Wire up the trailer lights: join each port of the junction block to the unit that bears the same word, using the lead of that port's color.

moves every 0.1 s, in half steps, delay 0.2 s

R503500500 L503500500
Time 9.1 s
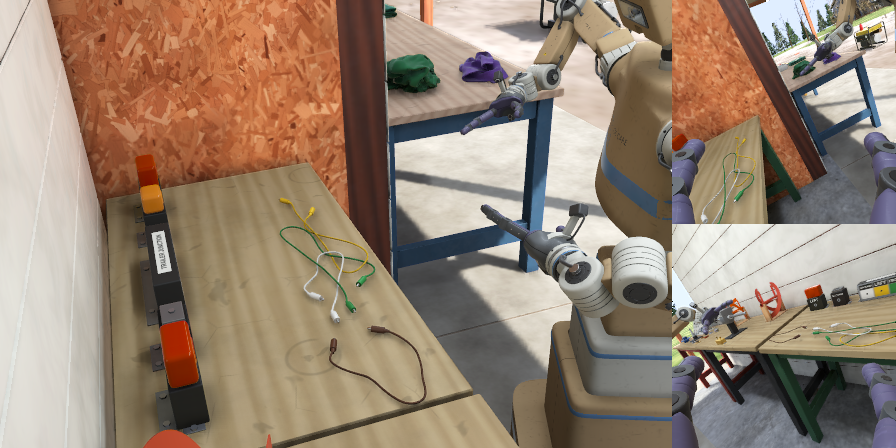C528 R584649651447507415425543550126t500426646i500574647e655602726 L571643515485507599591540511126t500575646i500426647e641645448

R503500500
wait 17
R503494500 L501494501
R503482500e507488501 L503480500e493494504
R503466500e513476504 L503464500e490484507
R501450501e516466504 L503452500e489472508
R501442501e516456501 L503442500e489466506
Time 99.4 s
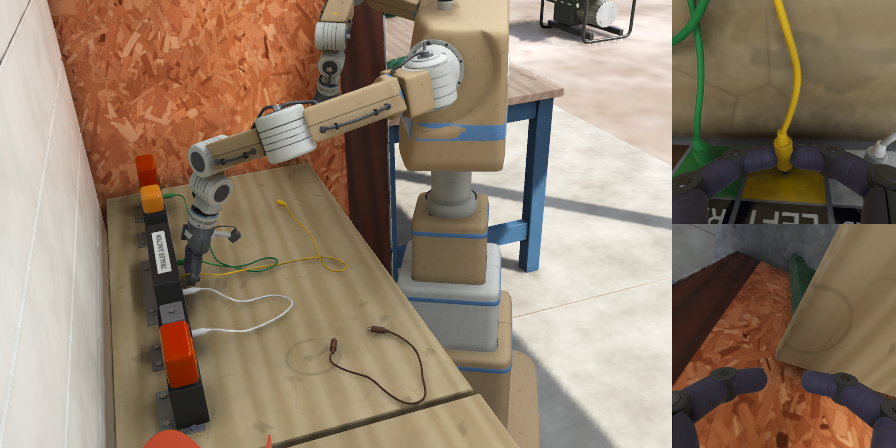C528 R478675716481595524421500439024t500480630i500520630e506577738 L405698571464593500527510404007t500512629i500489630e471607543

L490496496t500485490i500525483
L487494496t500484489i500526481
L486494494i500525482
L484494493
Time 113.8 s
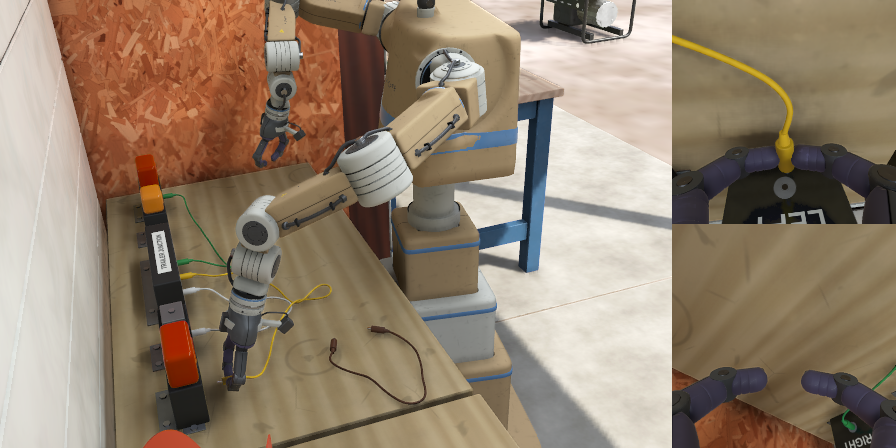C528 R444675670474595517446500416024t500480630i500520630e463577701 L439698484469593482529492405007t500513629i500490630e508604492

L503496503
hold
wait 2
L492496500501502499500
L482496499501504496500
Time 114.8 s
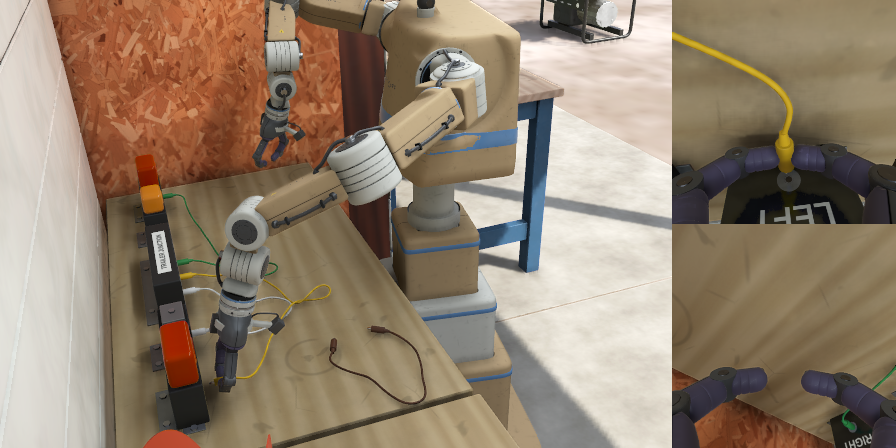C528 R444676670474595517446500416024t500480630i500520630e463577701 L435698484471594484527492404007t500513629i500490630e505604495

L492496500
L494494500
L494494500t500491495i500513492
L492494500t500489494i500516490
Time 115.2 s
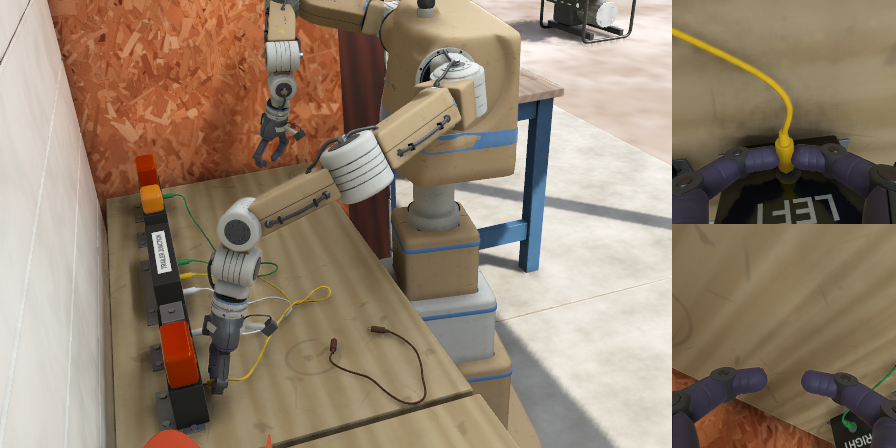C528 R444675670474595517446500416024t500480630i500520630e463577701 L433698483472595484526492404007t500513629i500490630e502605498

L490494501t500488492i500518488
L487492501t500486491i500520486
L484492501t500485490i500522484
L484492501i500523483
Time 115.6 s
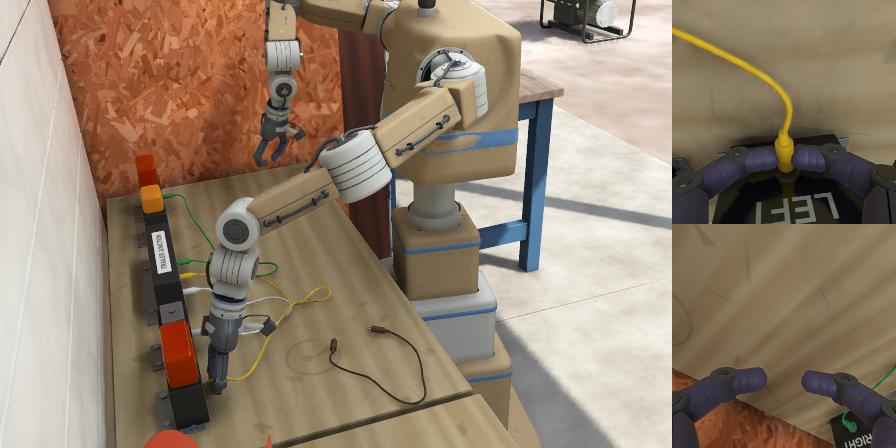C528 R444675670474595517446500416024t500480630i500520630e463577700 L432698483472595484526492404007t500513629i500490630e501605498

L483490503t500484490
L482490501i500524483
L479490499
L480492500
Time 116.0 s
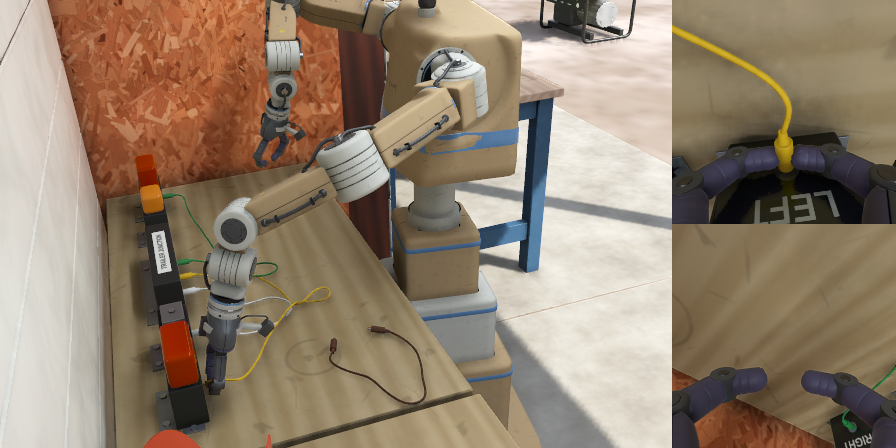C528 R444675670474595517446500416024t500480630i500520630e463577700 L432698482472595484526492404006t500512629i500490629e500605500

hold
hold
hold
L489492503
L494494503
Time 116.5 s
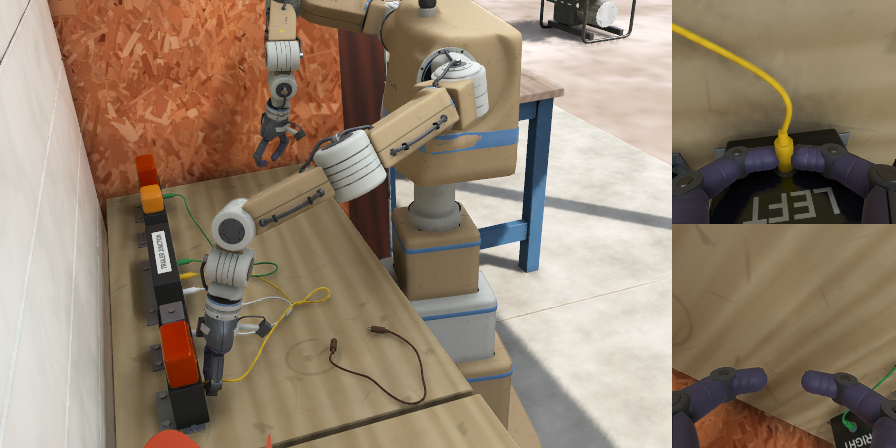C528 R444675670474595517446500416024t500480630i500520630e463577700 L430698482472595484526492404006t500512629i500490629e498606501

L501496504
L507496504
hold
L506496506
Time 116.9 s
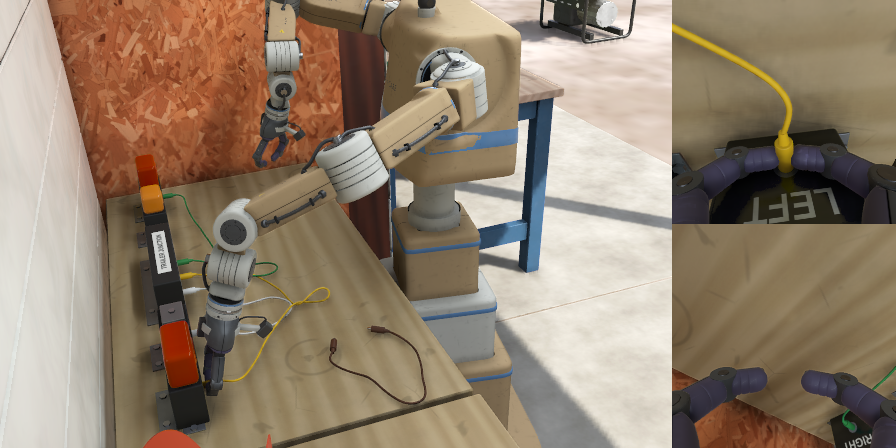C528 R444676670474595517446500416024t500480630i500520630e463577700 L431698482471594484526492404006t500512629i500490629e499606500

Lt500486491i500522485
Lt500485490i500524483
Lt500488493i500519488
L501496504t500496498i500507497
Lt500501500i500499500
L500496503t500503500i500497500
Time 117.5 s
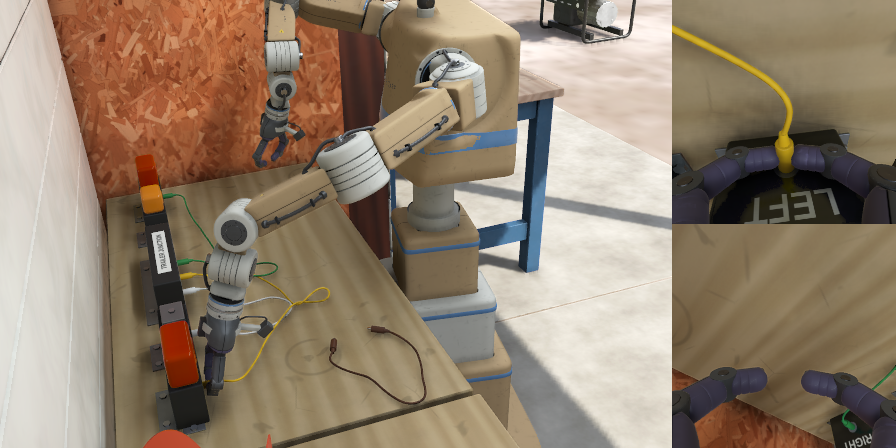C528 R444675670474595517446500416024t500480630i500520630e463577701 L431698482471594484526492404006t500513629i500490630e500605499

Lt500504500i500496500
hold
hold
Lt500499500i500498500
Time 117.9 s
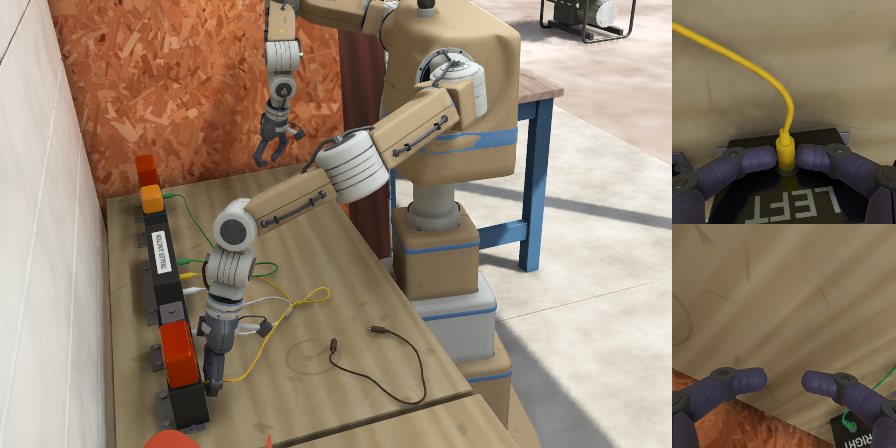C528 R444675670474595517446500416024t500480630i500520630e463577701 L430698482471594484526492404014t500517630i500487630e500605499

L506494503t500503500i500494500
L514482506500502500500
R503498500 L523470508499504499500
L530464510500516494500
R504498499 L530466510500526492500e510470490
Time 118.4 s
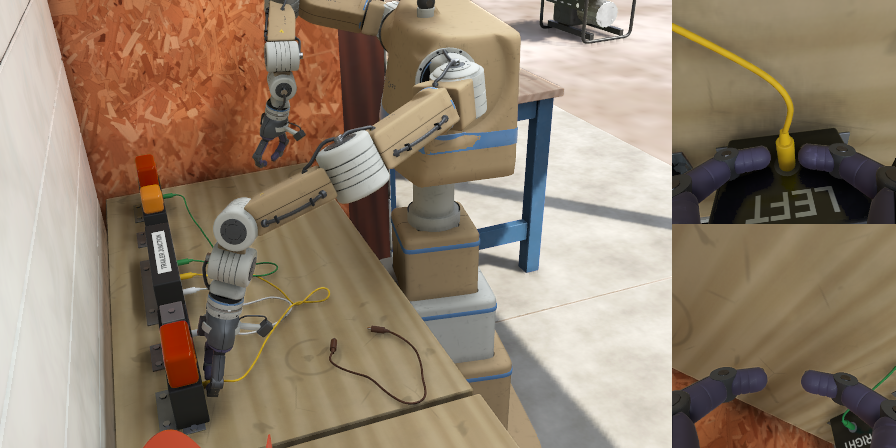C528 R444676670474595517446500416024t500480630i500520630e463577701 L431697483471594484526492404022t500519630i500481630e501605498

L531470514501534490500
R503498500 L534472514501536490500
R503498500 L538476516501538490500
R503498497 L540480517501538490500
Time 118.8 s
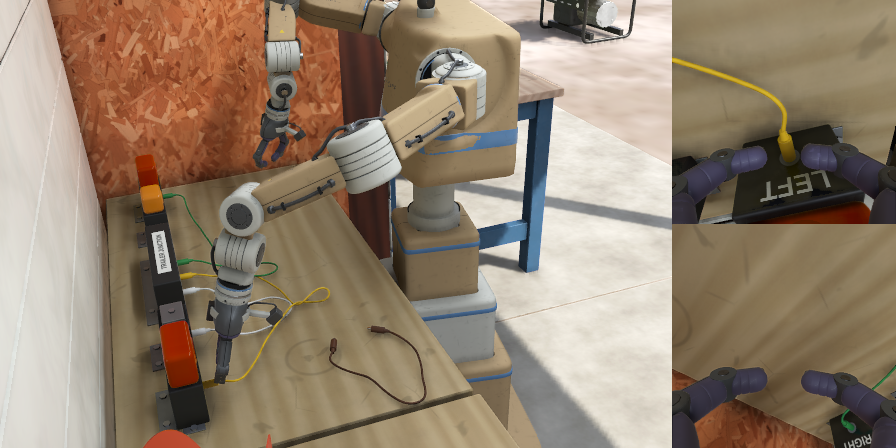C528 R444676670474595517446500416024t500480630i500520630e463577700 L436691484473595487513491401024t500521630i500480630e505599494

L541484518503538492500
R503498500 L538484518503538492500
R503498500 L538488518503536492500
R503498500 L540490520504536493500
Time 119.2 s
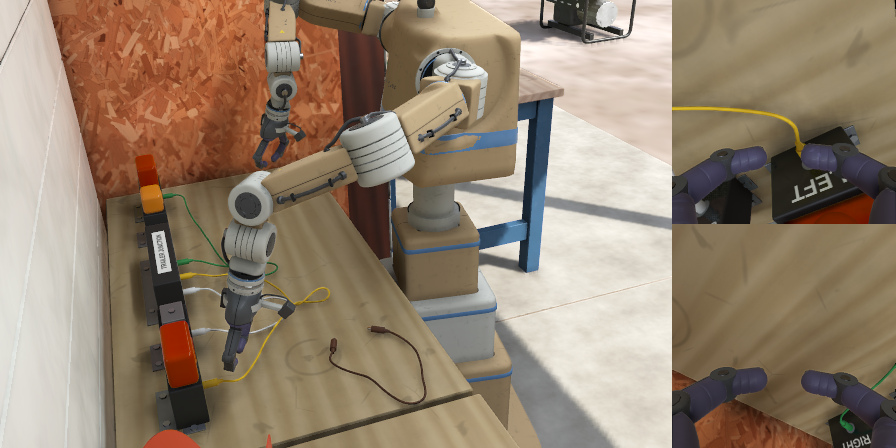C528 R444676669474595517446500416024t500480630i500520630e463577699 L444687487477597496482492402024t500521630i500480630e510595490

R503498500 L541492521504538496500
R504498499 L542492520504538496500
L541494518504538496500
R503498500 L540496520504538496500
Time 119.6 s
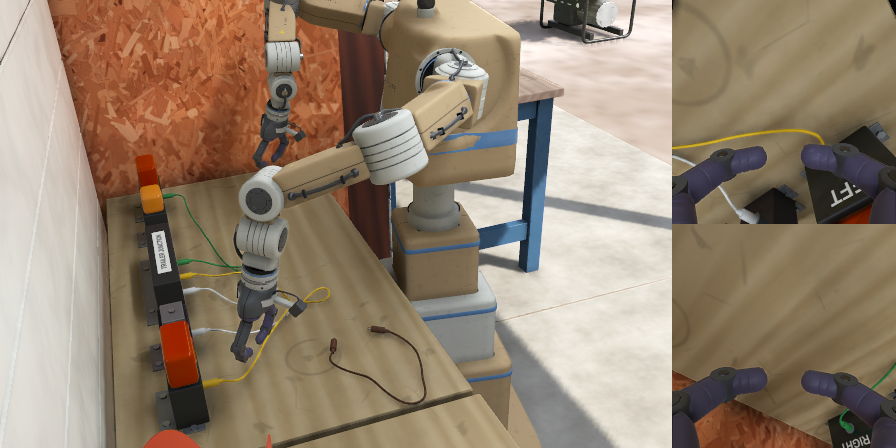C528 R444676669474595517446500416024t500480630i500520630e463577699 L451686491481598503460495408024t500521630i500480630e515593488

R503498500 L540498520506538497500
L540498523506538497500
R503498500 L541500521506538497500
R501498499500502500500 L538502521507536499500
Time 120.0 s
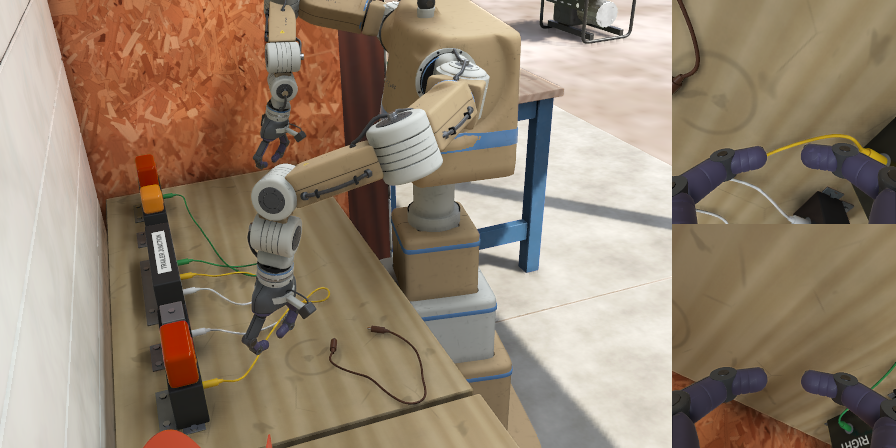C528 R444675668474595517446500416024t500480630i500520630e463577699 L460685495486598511435499424024t500521630i500480630e520593486

L541502521508538500500
R504498499 L540504523507538501500
L538504521507538501500
L538506521507538501500
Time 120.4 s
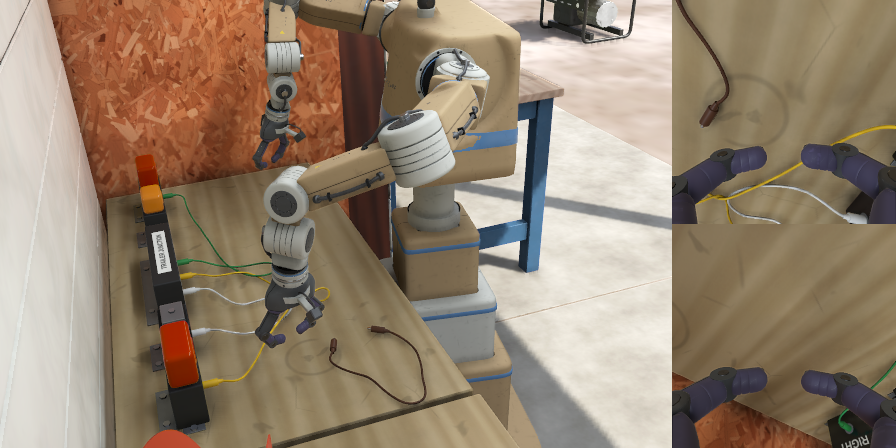C528 R444676667475595517445500417024t500480630i500520630e462577698 L467686499491598519417503445024t500521630i500480630e524593484

R501498501 L538508521508536503500
R503498500 L537510523508536503500
L535512521510536504500
R503498500 L534514523510536504500
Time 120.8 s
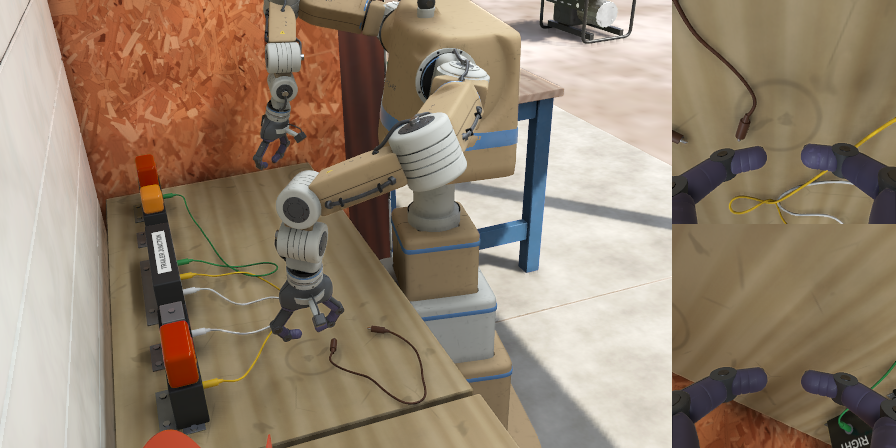C528 R444675667475595517445500417024t500480630i500520630e462577698 L475688503495597525405503469024t500521630i500480630e528594483

L530518521510534504500
R503500500499500501500 L524518518508530503500
L516516513507524504500
L510512510504516504500
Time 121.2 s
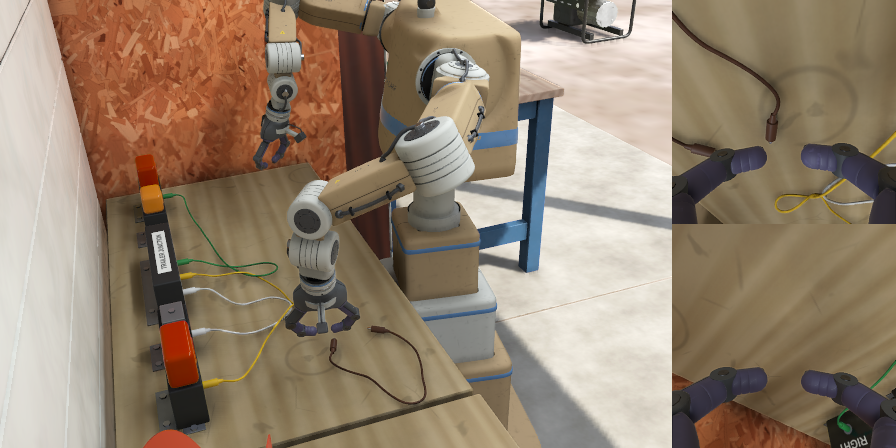C528 R444675667475595517445500417024t500480630i500520630e462577697 L481691507499595532400502491024t500521630i500480630e529596482

L506506506503510503500
hold
L503498503500500500500
hold
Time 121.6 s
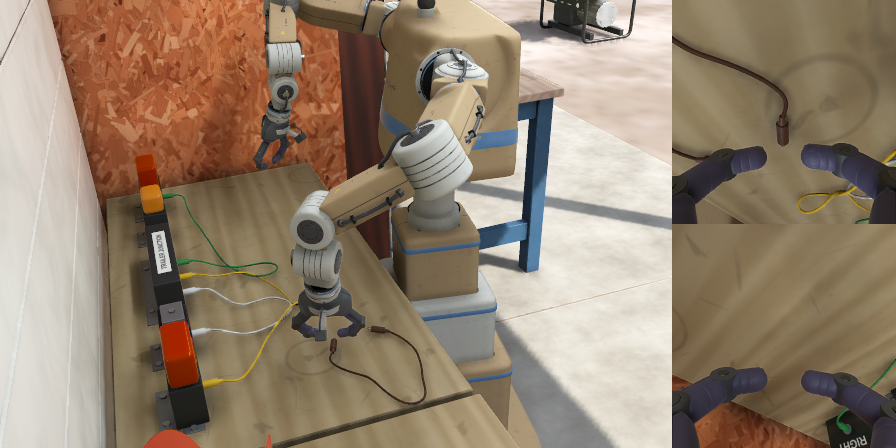C528 R445676667474595517445500417024t500480630i500520630e462577697 L484695509502593536400500507024t500521630i500480630e528597482

hold
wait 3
R501498504
hold
hold
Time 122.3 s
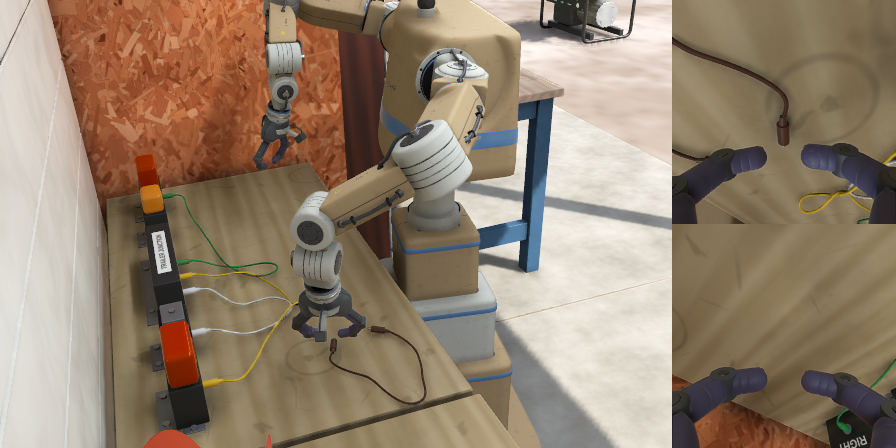C528 R444676667474595517445500417024t500480630i500520630e462577697 L484695509502593536400500507024t500521630i500480630e528597482

hold
L501512516
L503528525
L503538525
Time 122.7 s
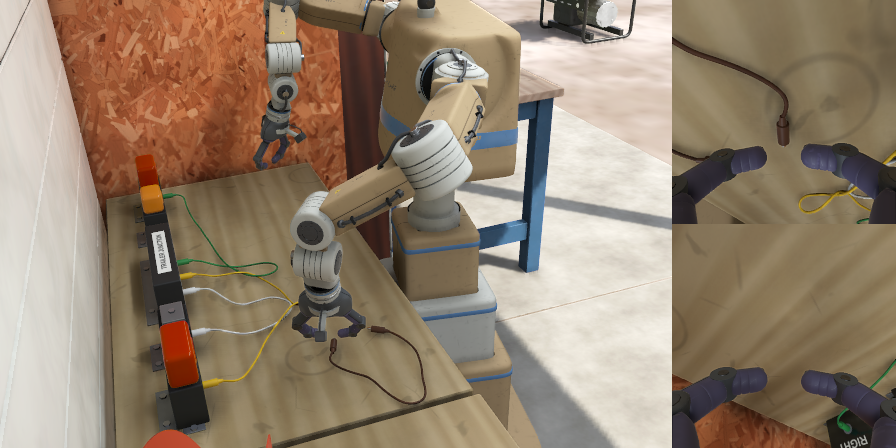C528 R444676667474595517445500417024t500480630i500520630e462577697 L484695509502593536400500507024t500521630i500480630e528597482

L503540517
L503532508
L503522503
hold
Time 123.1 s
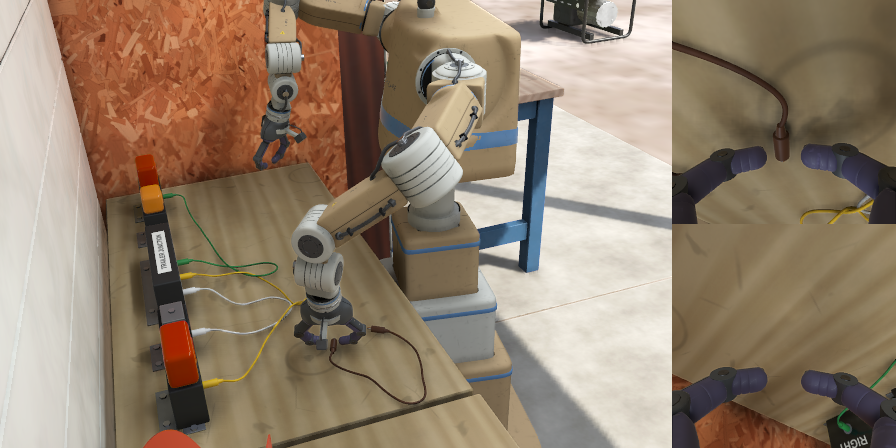C528 R444676667474595517445500417024t500480630i500520630e462577697 L484703514503593536400500507024t500521630i500480630e525600483

hold
Lt500501501i500500501
hold
Lt500495501i500504501
L501500501
Li500504501
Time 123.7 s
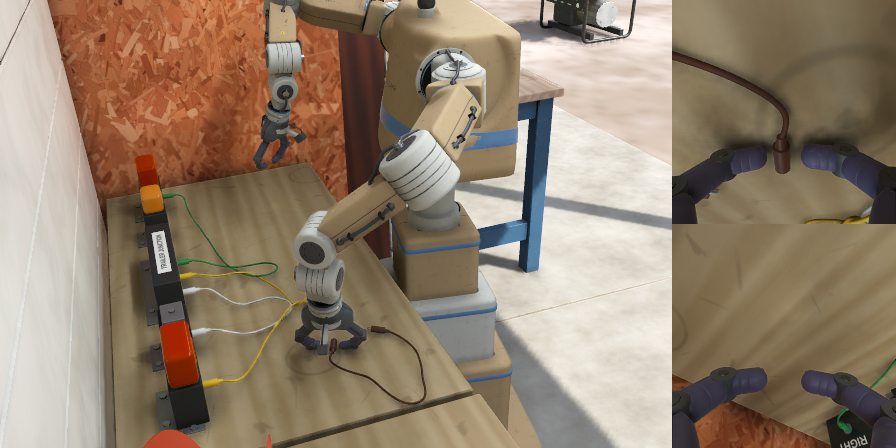C528 R444676667474595517445500417024t500480630i500520630e462577697 L484705514502593536400500507024t500521629i500480630e524602484

Lt500498501i500504501
Lt500498501i500504501
Lt500498500i500505500
Lt500497500i500505500
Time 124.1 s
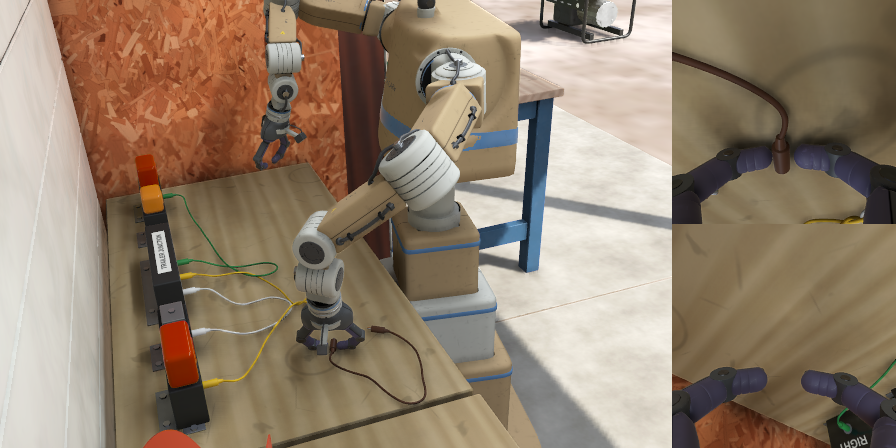C528 R444676667474595517445500417024t500480630i500520630e462577697 L484705514502593536400500507015t500515630i500484630e524602484

Lt500501500i500501500
Lt500495497i500509495
Lt500489493i500518488
Lt500485490i500523483
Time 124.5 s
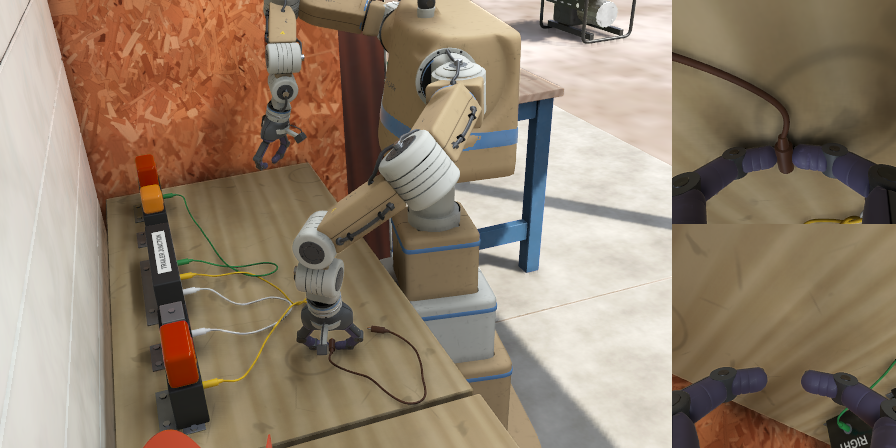C528 R444676667474595517445500417024t500480630i500520630e462577697 L484705514502593536400500507010t500514629i500488630e524602484

Li500522485
Lt500484490i500523484
hold
L503494503
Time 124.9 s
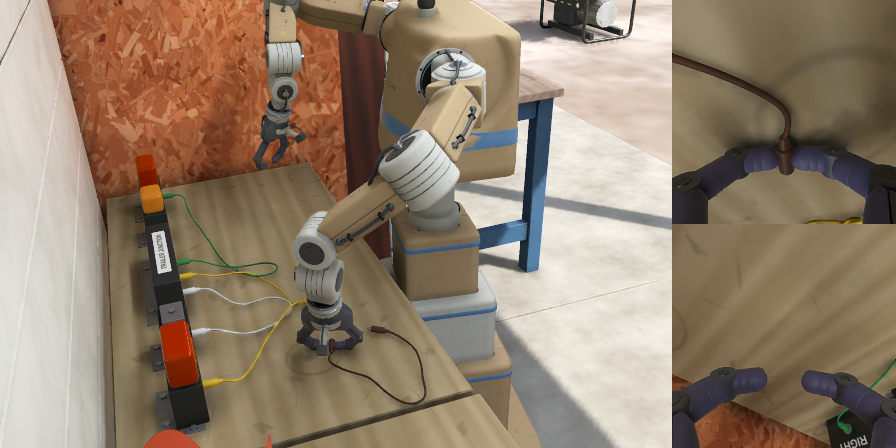C528 R444676667474595517445500417024t500480630i500520630e462577697 L484705514502593536400500507007t500513628i500489629e524602484

L500482506499498499500
L496468510499494499500t500486491i500522485
L489460517497482497500t500490494i500517490
L482462524494472497500t500493497i500512494
L476466530492466494500t500494497
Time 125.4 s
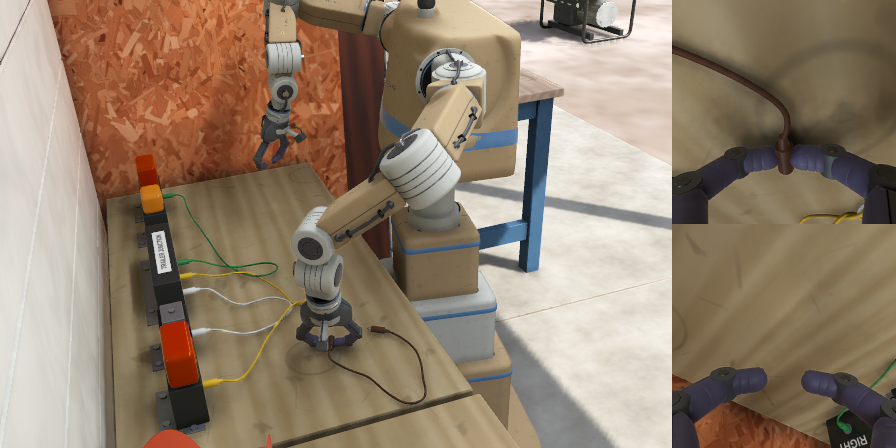C528 R444676667474595517445500417024t500480630i500520630e462577697 L483703514502594535400500505007t500512629i500489629e525601484

L475470534493462493500i500511494
L472476537494462494500t500492495i500512493
L470478538493462496500t500493496i500511494
L469482537494462497500
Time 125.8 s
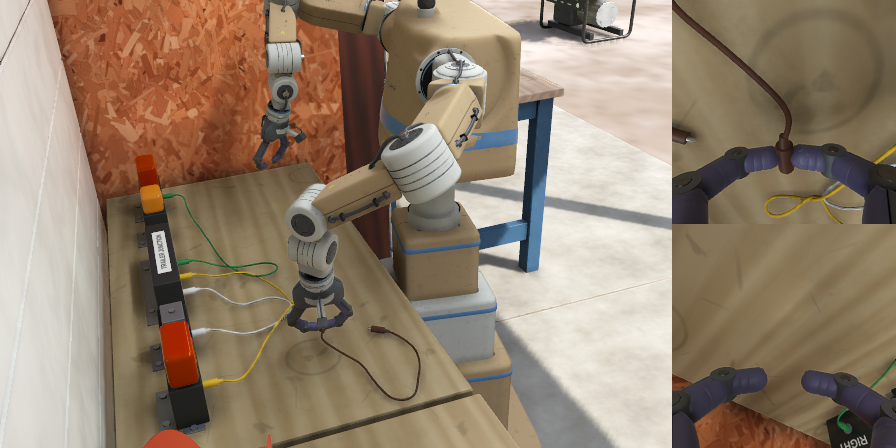C528 R444676667474595517445500417024t500480630i500520630e462577697 L478696519498595531402503483007t500513629i500489630e524599484

L469484537494460497500
L470486538496460499500
L469486540496460499500t500492495i500512493
L469488540496462499500t500493496i500511494
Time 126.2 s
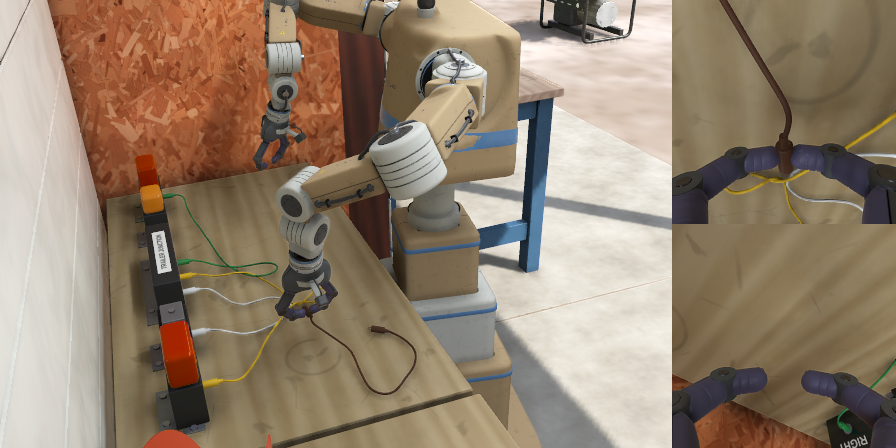C528 R444676667474595517445500417024t500480630i500520630e462577697 L472693526493596526410505456007t500513629i500489630e519598486

L469488540496460499500
L469490540497460500500
L469490540499460501500
L467492538499462501500
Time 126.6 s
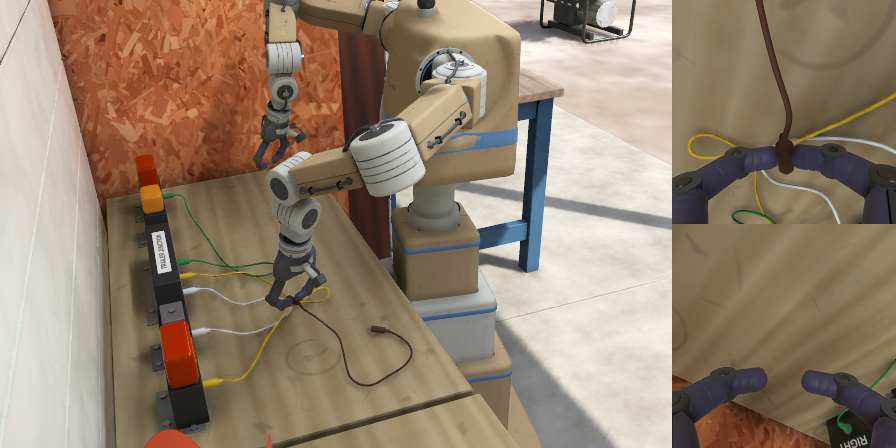C528 R444676667474595517445500417024t500480630i500520630e462577697 L465691534487597520426504433007t500513629i500489630e512598489

L466492540499460501500
L469494540499460501500
L469494540499460501500
L470494538500462503500
